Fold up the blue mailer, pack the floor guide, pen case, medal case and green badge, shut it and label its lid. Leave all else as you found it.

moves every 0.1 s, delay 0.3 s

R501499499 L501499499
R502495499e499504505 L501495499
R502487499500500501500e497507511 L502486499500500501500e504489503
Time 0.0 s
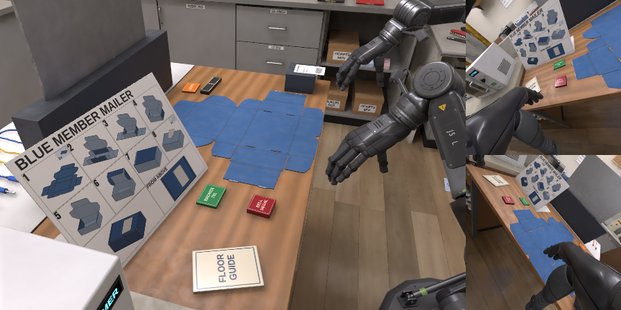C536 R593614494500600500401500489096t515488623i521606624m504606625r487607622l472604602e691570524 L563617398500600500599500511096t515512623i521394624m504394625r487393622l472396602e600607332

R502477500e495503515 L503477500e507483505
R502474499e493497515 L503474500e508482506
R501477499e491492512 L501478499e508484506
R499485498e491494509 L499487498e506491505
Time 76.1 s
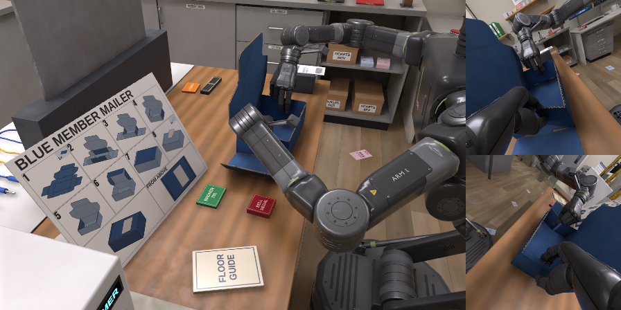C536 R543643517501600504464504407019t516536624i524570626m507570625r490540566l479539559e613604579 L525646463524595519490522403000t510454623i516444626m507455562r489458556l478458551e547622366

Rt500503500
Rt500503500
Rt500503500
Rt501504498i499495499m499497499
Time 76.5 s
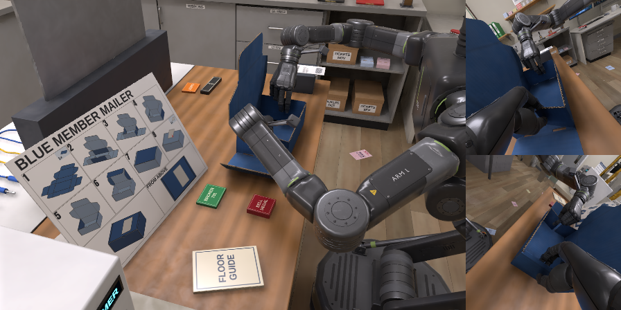C536 R543643517501600504464504407015t515540624i524570626m507570625r490540566l479539559e613604579 L525646463524595519490522403000t510454623i516444626m507455562r489458556l478458551e547622366

Rt502515493i498489497m499491497r500500497l500500498
Rt503525487i498484495m499486495
Rt503527486i498483495m500486495r500500497l501500497
Rt503525487r500500497
Rl501501498
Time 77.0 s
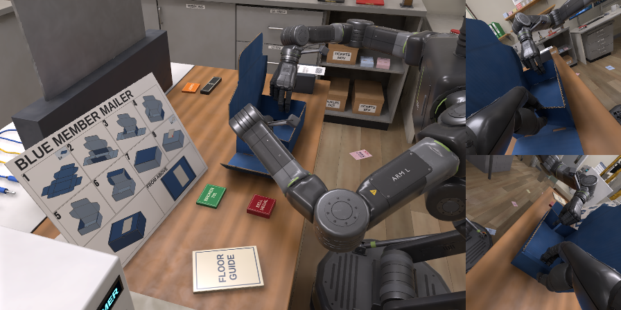C536 R543643517501600504464504407012t515542624i524569626m506569625r490540565l479540559e613604579 L525646463524595519490522403000t510454623i516444626m507455562r489458556l478458551e547622366

Rr500500497l500500498
Rr500500497l500500498
hold
Rt503524488r500501497l500501498
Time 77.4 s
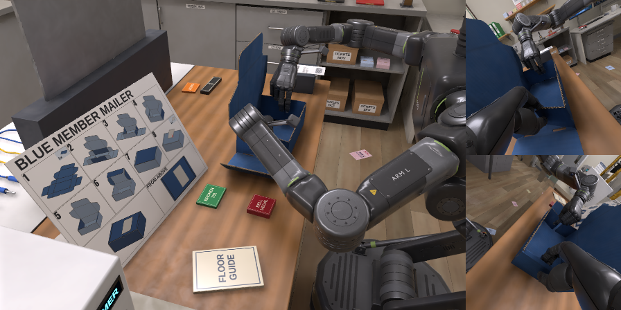C536 R543643517501600504464504407008t515544623i524567625m507567624r490540562l479540556e613604579 L525646463524595519490522403000t510454623i516444626m507455562r489458556l478458551e547622366

hold
R499499499
Rr500501499l500501498
hold
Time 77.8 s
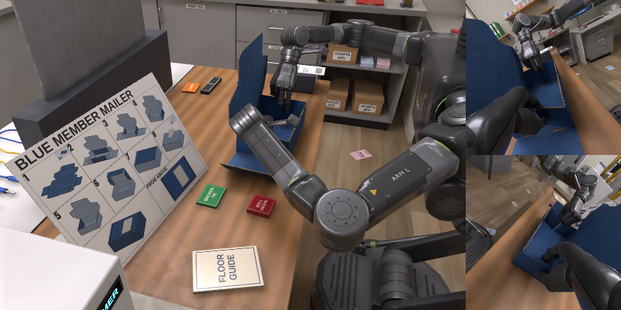C536 R543643517501600503464504407008t515544623i524567625m507567624r490540559l479540553e613604579 L525646463524595519490522403000t510454623i516444626m507455562r489458556l478458551e547622366

hold
R498499500494500501500t501513495i499493498m499494498l500500501
R498499501490499503500t500501500i500500501m500499500
R498504500t500499500i500501500m500501500r500499500
